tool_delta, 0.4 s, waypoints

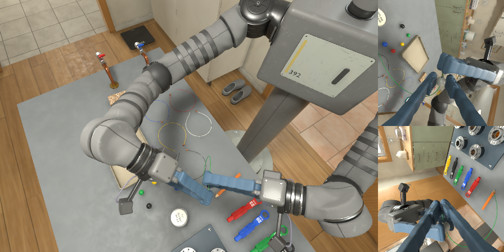R 51 496 70, 77 54 -33, -50 84 21, 0. L 67 494 108, -88 39 28, -40 -91 0, 19. Camera 815, 2 89 46, 100 -3 0

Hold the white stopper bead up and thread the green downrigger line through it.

R522499503500504502500 L499499500494508532497
